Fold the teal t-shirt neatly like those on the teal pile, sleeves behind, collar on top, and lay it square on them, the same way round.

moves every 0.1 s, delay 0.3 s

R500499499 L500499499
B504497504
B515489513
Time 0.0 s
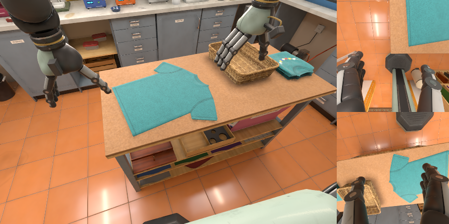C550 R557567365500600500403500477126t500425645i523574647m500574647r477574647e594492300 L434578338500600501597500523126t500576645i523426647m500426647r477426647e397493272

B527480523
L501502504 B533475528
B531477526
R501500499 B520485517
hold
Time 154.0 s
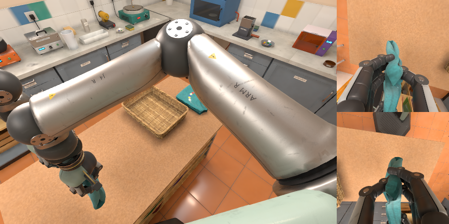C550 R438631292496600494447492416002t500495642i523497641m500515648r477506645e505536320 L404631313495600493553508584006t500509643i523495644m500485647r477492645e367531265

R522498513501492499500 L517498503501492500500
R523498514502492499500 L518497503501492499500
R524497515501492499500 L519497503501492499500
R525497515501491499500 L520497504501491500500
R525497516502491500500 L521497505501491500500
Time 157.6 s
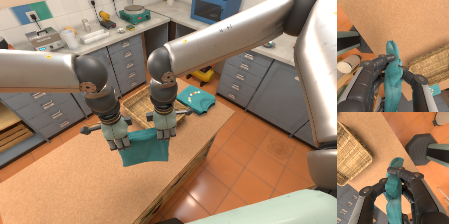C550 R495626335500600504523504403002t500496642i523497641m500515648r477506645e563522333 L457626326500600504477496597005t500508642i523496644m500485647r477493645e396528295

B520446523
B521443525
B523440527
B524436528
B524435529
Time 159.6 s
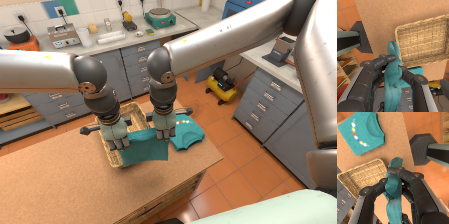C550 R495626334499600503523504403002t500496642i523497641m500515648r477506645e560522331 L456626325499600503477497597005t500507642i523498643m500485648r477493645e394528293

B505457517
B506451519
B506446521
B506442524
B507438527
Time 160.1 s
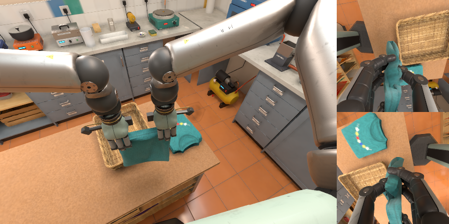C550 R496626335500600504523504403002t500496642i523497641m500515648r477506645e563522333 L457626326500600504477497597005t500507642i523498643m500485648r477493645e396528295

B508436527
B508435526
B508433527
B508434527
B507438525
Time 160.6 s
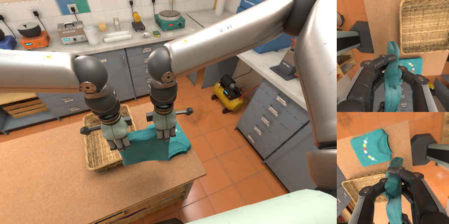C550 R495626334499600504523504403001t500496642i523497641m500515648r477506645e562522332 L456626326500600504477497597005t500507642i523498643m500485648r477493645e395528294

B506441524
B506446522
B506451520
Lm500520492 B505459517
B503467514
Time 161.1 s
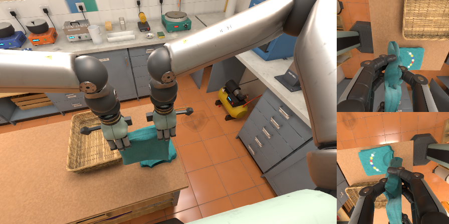C550 R495626334499600503523504403001t500496642i523497641m500515648r477506645e560522332 L456626325499600503477497597005t500507642i523499643m500485648r477493645e394528294

B502475510
B502484506
B501493503
hold
hold
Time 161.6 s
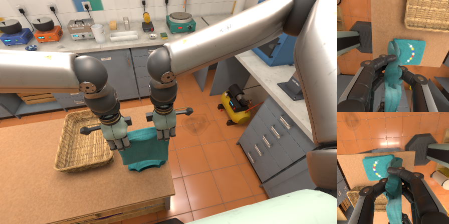C550 R494626334499600503523504403001t500496642i523497641m500515648r477506645e560522331 L456626325499600503477497597005t500507642i523499643m500485648r477493645e393528293

hold
hold
hold
hold
hold
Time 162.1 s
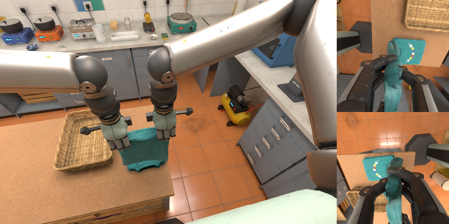C550 R495626334500600504523504403001t500496642i523497641m500515648r477506645e562522332 L457626325500600503477497597005t500507642i523499643m500485648r477493645e396528294

hold
hold
hold
hold
hold
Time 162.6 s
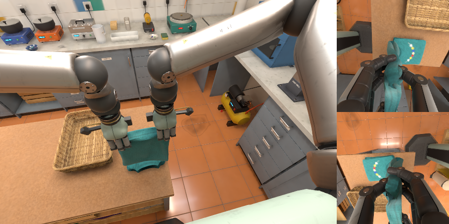C550 R495626334499600504523504403001t500496642i523497641m500515648r477506645e561522332 L456626325500600503477497597005t500507642i523499643m500485648r477493645e395528294

hold
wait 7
R498501506 L498501506
R496504514 L496504513
R495506520501499500500 L495506518501499500500
R494506522 L494506521
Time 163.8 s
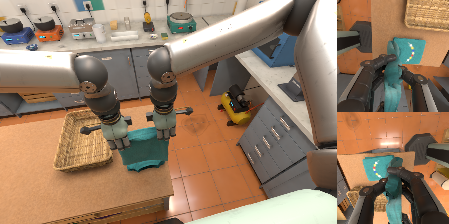C550 R495626334499600504523504403001t500496642i523497641m500515648r477506645e561522332 L456626325500600503477497597005t500507642i523499643m500485648r477493645e395528294

R493507525501499500500 L494507523501499500500
R493507526501499501500 L493508525501499501500
R492508529501499501500 L492508527501499501500
R492509532 L492508530501498500500
R492509533501499500500e482508502 L492509531
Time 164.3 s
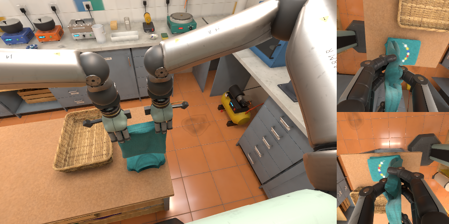C550 R492630345500600504524504403001t500496642i523497641m500515648r477506645e558525333 L454630336500600504476496597005t500507642i523499643m500485648r477493645e397531296

R491509534502498500500e480507501 L491510532502499500500
R490509533 L491510532502499501500
R491509533502499501500 L491510532502498501500
R492509533502499501500 L492509531
R492509531 L492508530
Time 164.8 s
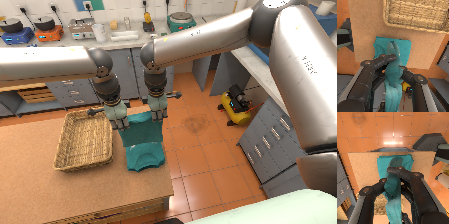C550 R487635363499600505526505404001t500496642i523497641m500515648r477506645e550529334 L449635353499600505474495596005t500507642i523499643m500485648r477493645e402535300

R492508530501499500500 L492508528502499500500e523509510
R492507528502498501500 L493508526
R493506525e476522497 L493506523502499501500
R494506522e475526496 L494506521
R495506519501499500500e473525495 L495505518501499500500
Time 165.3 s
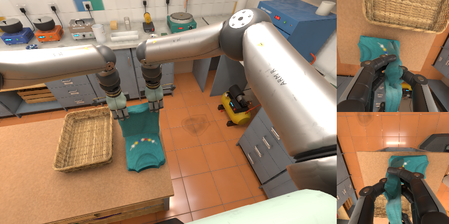C550 R482641382498600506528507404001t500496642i523497641m500515648r477506645e537537334 L444641371498600507472493596005t500507642i523499643m500485648r477493645e412540305

R496504515e474521494 L496504514501499500500
R498501507e482516496 L498502507
R500499501
hold
hold
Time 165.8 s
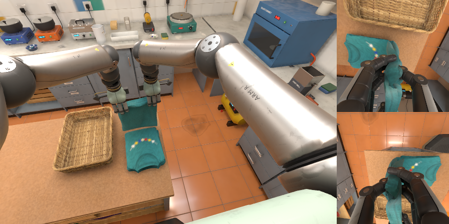C550 R479645394497600508530508405001t500496642i523497641m500515648r477506645e526547332 L441644382498600508471492595005t500507642i523499643m500485648r477493645e423546308

hold
hold
L499500498
L499500497
hold
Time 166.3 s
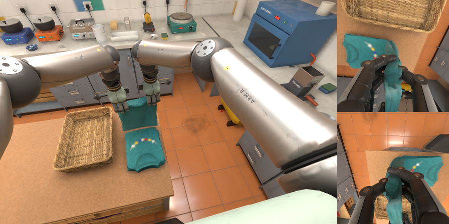C550 R478645395497600508530509405001t500496642i523497641m500515648r477506645e525549332 L441644383497600508471491595005t500507642i523499643m500485648r477493645e424546309

L500499497
hold
hold
hold
hold
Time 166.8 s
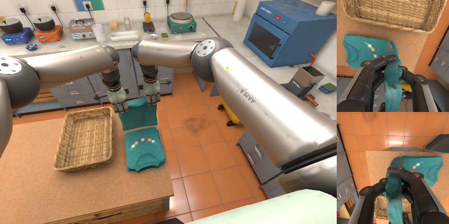C550 R478645395497600508530509405001t500496642i523497641m500515648r477506645e525549332 L441645383497600508471491595005t500507642i523499643m500485648r477493645e423546308

R501500497 L500500498
R501504497 L500504496500499500500
R502509496500499500500 L501509494500498500500
R503511494 L501511493
R503510493501499500500 L501509492
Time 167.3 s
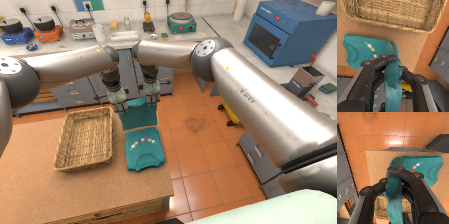C550 R478645395497600508530509405001t500496642i523497641m500515648r477506645e525549332 L441645383497600508471491595005t500507642i523499643m500485648r477493645e423546308

R503508491 L502507490
R504505488501500501500 L502505488501500501500
R504503483502500501500 L502504485502500501500
R505502481503501501500 L503502482503500501500
R505503480503501501500 L504502481504500501500
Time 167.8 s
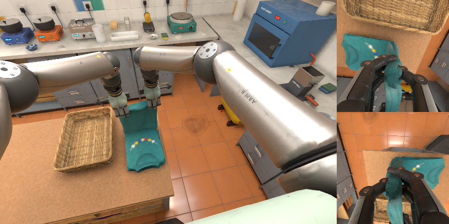C550 R479650393497600509531509405001t500496642i523497641m500515648r477506645e527551332 L441650380497600508469491595005t500507642i523499643m500485648r477493645e421549308

R505504480504501501500 L504503481505501501500
R504505480505501502500 L503505481505501502500
R504505481506501502500 L503506481505501502500
R505506480506500502500 L504506481506501502500
R504506480506500502500 L503506481507501502500t500480488
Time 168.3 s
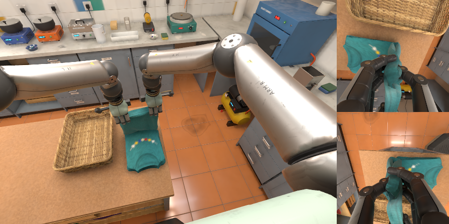C550 R481653384496599514530515406001t500496642i523497641m500515648r477506645e539548336 L443652372495599515470485594005t500507642i523499642m500485648r477493645e411547305

R504507480507501502500 L503508480507501502500
R504508480507501503500 L504508481507500502500
R505510480507501503500 L503510481508500502500
R505511481508501502500 L503511482508501502500
R504512481508501502500 L503511483508501502500
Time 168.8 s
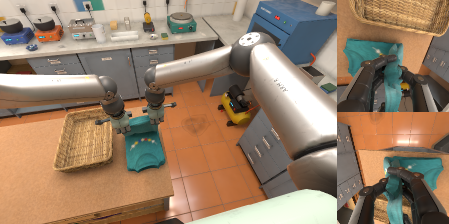C550 R482656374492596526527527408001t500496642i523497641m500515648r477506645e549549337 L444657363492596526473472592005t500507642i523499642m500485648r477493645e403547302

R503513481508501502500e498508500 L503512482508501502500
R503513482509500502500 L503513482508501502500
R503513482509500503500 L503513483509501503500
R504513484508501503500 L503513485509500502500
R504514485509501502500 L503514485509500502500e498523497
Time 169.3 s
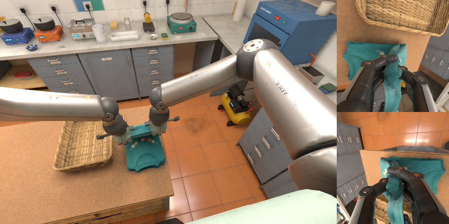C550 R484663365489591540524542412001t500496642i523497641m500515648r477506645e552553337 L446663354489591540476458588005t500507642i523500642m500485648r477493645e400551301

R503514485509501502500e499523498 L503514486509501503500e497526497
R503513486509501503500e505528497 L502514487509501503500e497527495
R503514486509500503500e502526496 L502514487509501502500e496527492
R503514488509500502500 L502513488509500502500
R502514488509500502500 L502514489509500502500
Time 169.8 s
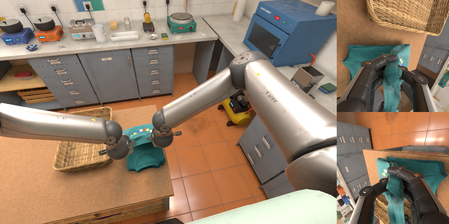C550 R486670357486583555521556420001t500496642i523497641m500515648r477505645e551561337 L447670346485582555479443580005t500507642i523500642m500485648r477494645e399562300

R502513490509501502500 L502514490508501502500
R502513490508501502500 L501513491508501502500
R502512491507500502500 L502512492508500502500
R501512492507500502500 L502512492508500502500
R501512493507500502500 L501511493507500502500
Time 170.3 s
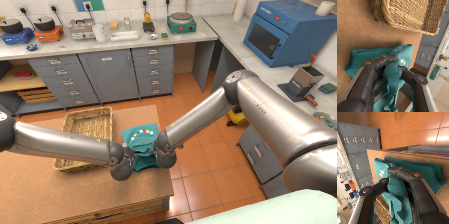C550 R487678351483572568518570431001t500496642i523497641m500515648r477505645e549573335 L448678341483572567482431570005t500507642i523500642m500485648r477494645e401572299

R501510494507500502500 L501510494506500502500
R501509494506500502500 L500509494506500501500
R501505496504500501500 L500506496504500501500
hold
L500499499
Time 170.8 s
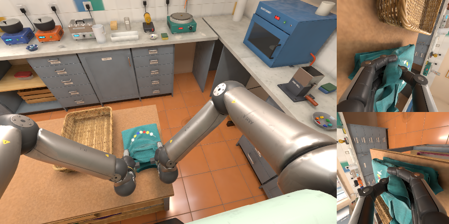C550 R487685348481562576515579440001t500496642i523497641m500515648r477505644e542580332 L449685338481562576485421560005t500507642i523500642m500485648r477494645e409578300

R500499499
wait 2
R500499499
L501499500
hold
L500499499
hold
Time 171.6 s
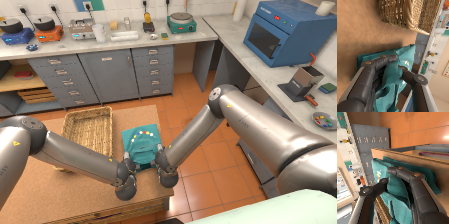C550 R487686347480559578514581443001t500496642i523497641m500515648r477505644e540582331 L449686337480559578486419557005t500507642i523500642m500485648r477494645e411580301

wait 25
Rt500514491i500503501m500483493r500494497 Lt500484491i500499500m500517494r500507497
Rt500500498i500512504m500493496r500504500 Lt500497498i500490503m500506497r500497500
Rt500485503i500521506m500504499r500514502 Lt500512502i500481505m500496499r500487502
Rt500481503i500521505m500507499r500516502 Lt500516502i500480504m500493499r500485502
Rt500480504m500509500r500515502 Lt500517502i500483502m500493499r500486501
Rt500488502m500505500r500507501 Li500492501m500493500r500493501
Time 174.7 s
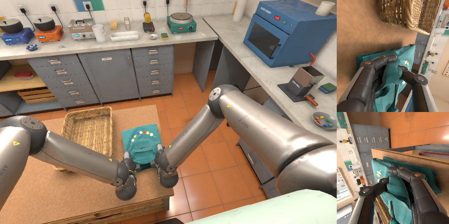C550 R487686347480559578514581443002t500495642i523501642m500515647r477506645e540582331 L449686338480559578486419557005t500508643i523498642m500485648r477493645e411580301

Rt500495501i500503500r500502500 Lt500504500m500494500r500496500
Lm500495500r500497500
Rt500501500 Lt500499500r500497500
hold
Lt500498500i500502500m500499501r500501500
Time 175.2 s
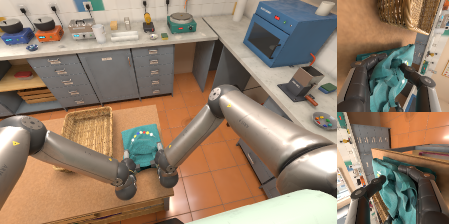C550 R487686347480559578514581443029t500476645i523521647m500522647r477522647e540582331 L449686338480559578486419557029t500525645i523479646m500479646r477479647e411580301

Lt500495498i500504499m500502500r500503499
R500499499 L501500499500501500500t500492498i500505499m500503500r500505499
Lt500494499
R501499497 L501499497t500498500r500502500
R502499493 L502499493
R502500490 L503499490t500501501
R502500489 L503499489t500502501r500500501
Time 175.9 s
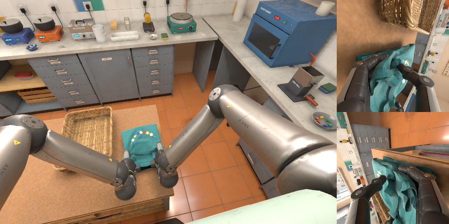C550 R487686347480559578514581443028t500476645i523522646m500522647r477522647e540582331 L449686338481559579486419557021t500519643i523482646m500480646r477481646e412579301

R503499488 L503500488
R504500487 L503500487
R504500487 L503500486
R503500486 L504499486
R504500485 L504499485
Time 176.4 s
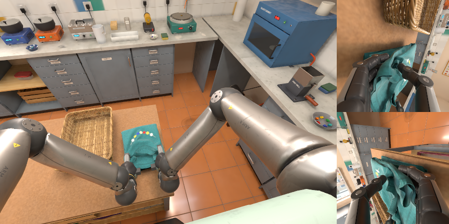C550 R488686343480559578514581443028t500476645i523522646m500522646r477522647e542584330 L450686333481559578486419557021t500520644i523483646m500481646r477481646e411582300

R504500484 L504500485
R504499484 L504500485i500500501
R504500484 L504499484m500499501
R504500485 L504499484
R504499484 L504499484t500501501i500498500m500500501r500499500
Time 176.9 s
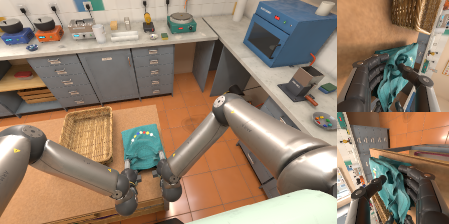C550 R490687335480559578514581443028t500476645i523522646m500522646r477522646e545589329 L452687326481559578486419557021t500520644i523483646m500481646r477482647e409586298

R504498484499500500500 L504499484t500504501i500496500m500498500r500496500
R504497484 L504497484499500500500i500496500
R504497484498501500500 L504496485498500499500t500503500i500497500
R504496486 L504496486498500499500
R503495487498500500500 L504496488498500500500
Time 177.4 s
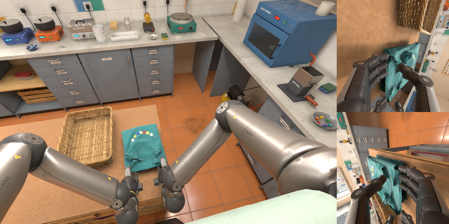C550 R492687327481559578515580442028t500476645i523522646m500522646r477522647e548594327 L454687317481559578486419557023t500521645i523481647m500480647r477481647e408590295

R503495489498499499500 L503495489498500500500
R502494490497500499500 L502493490497500499500
R502492491497500499500 L503492491497500499500
R502492492497500499500 L502492492497500499500
R502492493497500500500 L502492493497500499500
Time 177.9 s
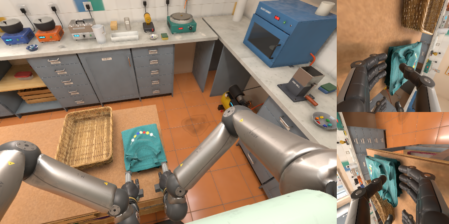C550 R494685320481562576515578439028t500476645i523522646m500522646r477522647e554597325 L455685311481562576486422561028t500524645i523478647m500478646r477478647e404593291

R501494495498500500500 L501494495
hold
R500499499 L501499499500500500500
hold
hold
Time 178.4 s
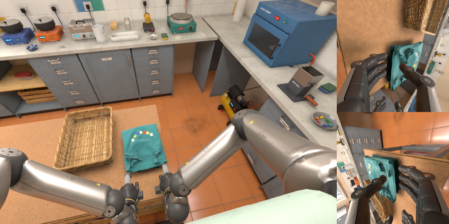C550 R495681317482567572516574435028t500476645i523522646m500522646r477522647e562600323 L456681307482567572484426565028t500524645i523478647m500478646r477478647e397594287

hold
Le502494505
hold
Le502493506
Re498494505
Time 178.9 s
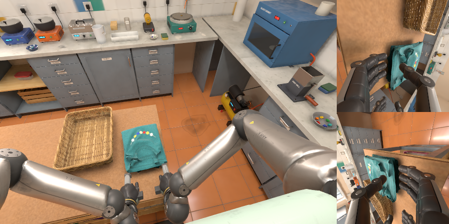C550 R495681316482567572516574435028t500476645i523522646m500522646r477522647e562600323 L456681307482567572484426565028t500524645i523478647m500478646r477478647e397594287

Re496489507
Re494488508
Re494489507
Re494490506
Re493491505
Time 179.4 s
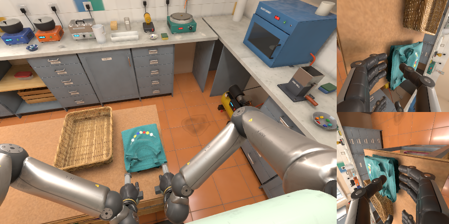C550 R495681316482567572516574435028t500476645i523522646m500522646r477522647e561598325 L456681307482567572484426565028t500524645i523478647m500478646r477478647e398592289

R501500499e492491505
Ri500501500e493493504 Li500499500
R499498501498500499500t500496500i500504500m500504500r500504500 L500498502498500500500t500504500i500496500m500496500r500496500
R498495505495500499500t500494500i500506500m500506500r500506500 L499495505496500499500t500506500i500494500m500494500r500494500
R497493506492500498500 L499492508494500498500
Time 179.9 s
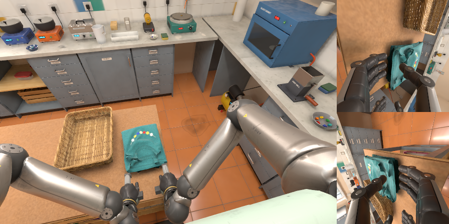C550 R495681316482567572516574435028t500476645i523522646m500522646r477522647e557593328 L456681307482567572484426565028t500524645i523478647m500478646r477478647e398592289

R496492509492500498500 L499491510493500498500
R497492511492500498500 L499492510493500498500
R495492509492499499500 L500493510494501498500
R495494509492499499500 L500493510494501498500
R496495510492500499500 L499493510494500498500
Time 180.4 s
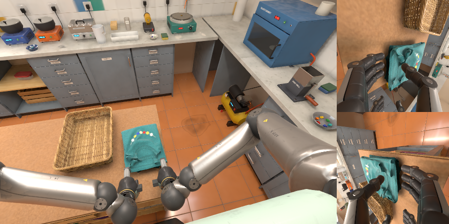C550 R493678320485575564518566427039t500471645i523527647m500528646r477528647e572598323 L456678311483574565482433572039t500529645i523472647m500472647r477472647e388594280

R496496510493500499500 L500494510494500498500
R497496510494500498500 L499494511495500498500e510536448
R495496511493500498500 L499494512495500498500
R497498511493500498500 L498494512495500498500
R498499511493500498500 L498495512495500499500
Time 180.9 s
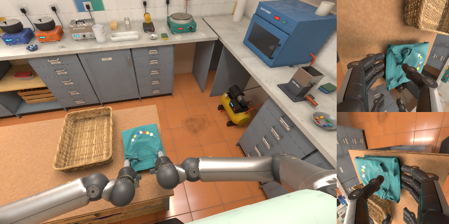C550 R491676326487585551520553418040t500470645i523528647m500528646r477528647e588619296 L455676316486583554481444581040t500530645i523472647m500472647r477472647e383610255

R496498513491501498500e461522461 L497495514494500499500
R495498516488501497500e445519464 L495496517491499498500e575534474
R495499516487500496500e438512477 L494498517489499498500e582525487
R494498517487500496500 L495498517488499498500e573514507
R493499516488501497500 L496497518489499498500e556505521
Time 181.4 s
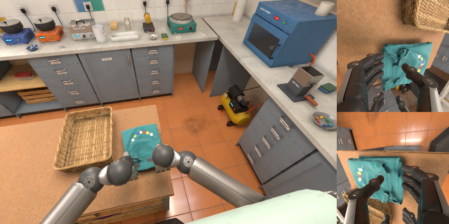C550 R489676332491593536522537410040t500470645i523528647m500528646r477528647e573635268 L454674323490590543479456587040t500530645i523472647m500472647r477472647e404631230

R493499515489500497500 L497497517491499498500e540499527
R495501513491500497500 L499498515492499499500e527497527
R496503510493500498500 L499501512493500499500
R497505508494500498500 L499504510494500499500
R497505508496500499500 L499505508496500499500
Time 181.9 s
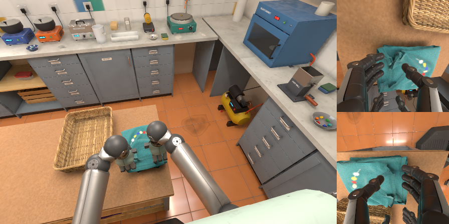C550 R486676340496599513524513404040t500470645i523528647m500528646r477528647e544637263 L451675331495597523477477594040t500530645i523472647m500472647r477472647e441639232

R497505506497500499500 L499504506497500499500
hold
hold
hold
hold
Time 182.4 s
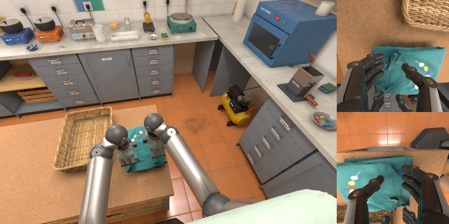C550 R484679345499600503524503403040t500470645i523528647m500528646r477528647e536635270 L451677335497599513477486596040t500530645i523472647m500472647r477472647e447637242

hold
R501502499t500504500i500497500m500497500r500497500 L500502500t500497500i500503500m500503500r500503500
R501504499t500504499i500498500m500499500r500498500 L501504500t500494498i500503499r500503499
R501506498t500513497i500494499m500494499r500494499 L501506499t500498500i500502500m500501500r500501500
R500506498t500502500i500498500m500498500r500498500 L500507498t500497500i500502500m500501500r500502500
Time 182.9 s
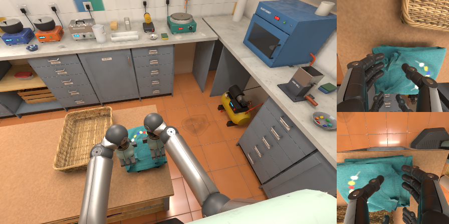C550 R484679345499600503524503403040t500470645i523528647m500528646r477528647e536635270 L451677336497599514477486596040t500530645i523472647m500472647r477472647e447637242

R500507498t500506498i500497499m500497499r500497499 L500508497t500492498i500505499m500504499r500505499
R500508498t500496501i500500501m500500501r500500501 L501509498t500500501i500501500m500501500r500501500
R501508498 L501509498i500499500
R501508497 L501509498t500504501
R501507498 L501509498
